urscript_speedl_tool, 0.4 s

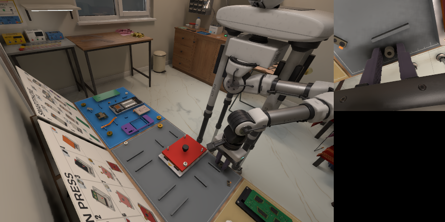R 256 541 371, 0 100 0, -54 0 84, 24. Base. Camera 556, 4 61 79, 100 -7 0

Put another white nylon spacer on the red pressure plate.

speedl(in_tool([0.001, 0.001, -0.005, 0.00, 0.00, 0.00]), a=5)
rq_move(234)
set_base([0.000, 0.000, 0.000])
